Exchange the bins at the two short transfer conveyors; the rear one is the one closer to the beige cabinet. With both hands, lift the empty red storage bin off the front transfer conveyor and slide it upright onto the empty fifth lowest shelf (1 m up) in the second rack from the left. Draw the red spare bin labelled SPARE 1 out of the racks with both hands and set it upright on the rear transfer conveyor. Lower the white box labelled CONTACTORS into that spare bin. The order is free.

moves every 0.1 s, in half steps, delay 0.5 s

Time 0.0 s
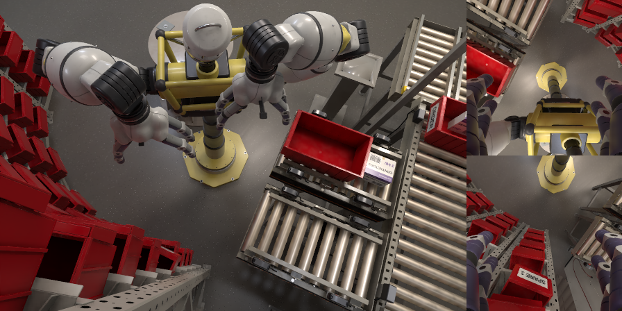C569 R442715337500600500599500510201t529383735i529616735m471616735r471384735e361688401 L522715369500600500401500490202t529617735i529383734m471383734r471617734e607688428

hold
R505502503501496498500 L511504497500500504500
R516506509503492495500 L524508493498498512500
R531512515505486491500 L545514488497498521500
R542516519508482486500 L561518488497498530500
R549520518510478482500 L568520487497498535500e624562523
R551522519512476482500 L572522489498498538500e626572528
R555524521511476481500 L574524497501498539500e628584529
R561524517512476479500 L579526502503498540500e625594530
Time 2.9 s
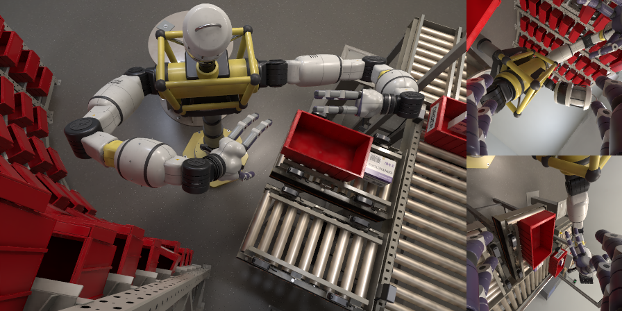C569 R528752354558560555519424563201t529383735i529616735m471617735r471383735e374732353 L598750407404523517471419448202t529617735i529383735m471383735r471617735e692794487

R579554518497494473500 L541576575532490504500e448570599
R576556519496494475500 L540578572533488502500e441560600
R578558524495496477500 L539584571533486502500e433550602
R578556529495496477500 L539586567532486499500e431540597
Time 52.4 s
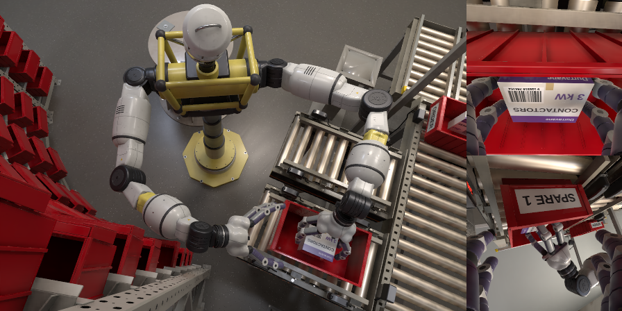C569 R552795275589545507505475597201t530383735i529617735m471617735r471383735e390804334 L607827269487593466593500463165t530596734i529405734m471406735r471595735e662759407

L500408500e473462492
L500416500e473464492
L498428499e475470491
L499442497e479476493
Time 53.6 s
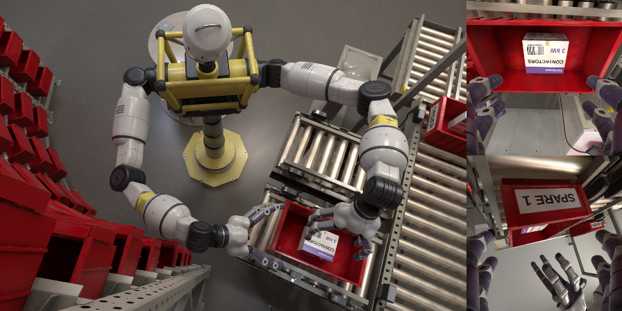C569 R552795275589545507505475597201t530383735i529617735m471617735r471383735e390804334 L607782269486593467593500462170t530598735i529403735m471403734r471597734e651741404

R500426512
R501432510
R502446508
R500474504
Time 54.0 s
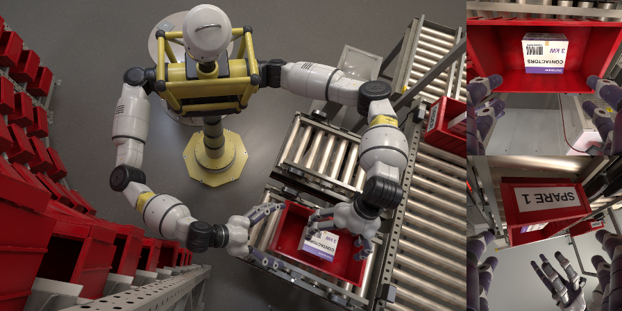C569 R552793276589545507505475597201t530383735i529617735m471617735r471383735e390803334 L607782269487593467593500463170t530598735i529403735m471403734r471597734e651741404

R499490502500500500500
hold
hold
hold
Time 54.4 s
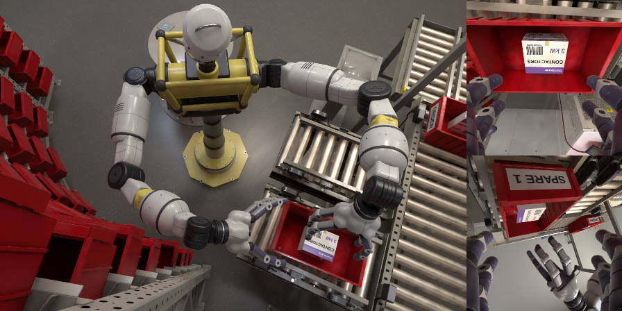C569 R551778278589545507505475597201t530383735i529617735m471617735r471383735e391794334 L607782269487593467593500463170t530598735i529403735m471403734r471597734e651741404

hold
hold
hold
hold
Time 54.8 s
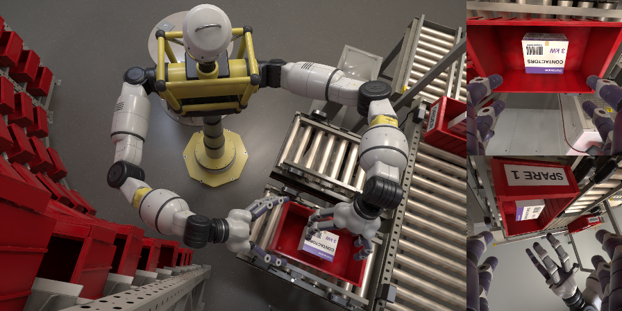C569 R551776278589546507505475597201t530383735i529617735m471617735r471383735e392792334 L607782269487593467593500463170t530598735i529403735m471403734r471597734e651741404

hold
hold
hold
hold
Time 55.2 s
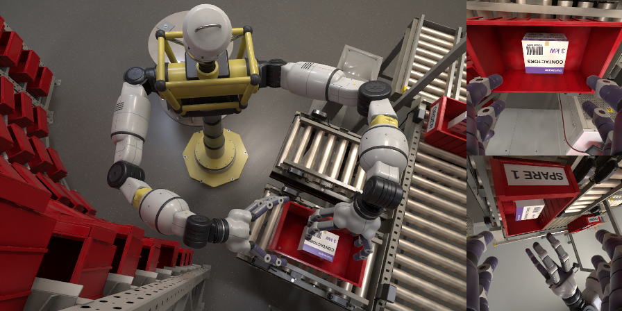C569 R551776278589545507505475597201t530383735i529617735m471617735r471383735e392792334 L607782269487593467593500463170t530598735i529403735m471403734r471597734e651741404

hold
hold
hold
hold
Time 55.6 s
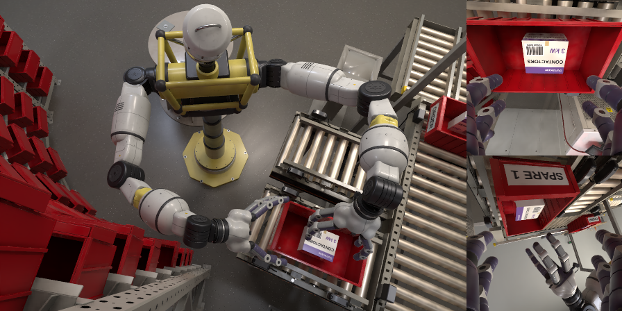C569 R551776278589545507505475597201t530383735i529617735m471617735r471383735e392792334 L607782269487593467593500463170t530598735i529403735m471403734r471597734e651741404

done
